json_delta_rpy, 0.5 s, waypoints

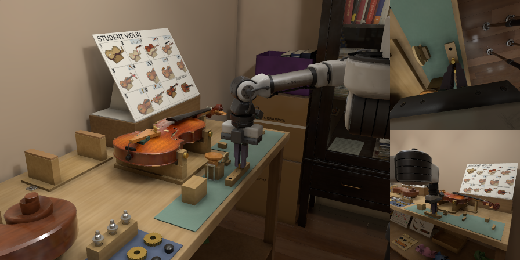R 552 -196 26, 0 0 -100, -99 14 0, 8. Base. Camera 336 758 464, 33 -88 -33, -94 -35 0

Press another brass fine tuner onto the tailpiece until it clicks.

{"arm": {"position": {"x": 89.0, "y": 20.9, "z": 118.0}, "rotation": {"roll": 0.2, "pitch": -0.7, "yaw": 34.4}, "grip": 0.00}}
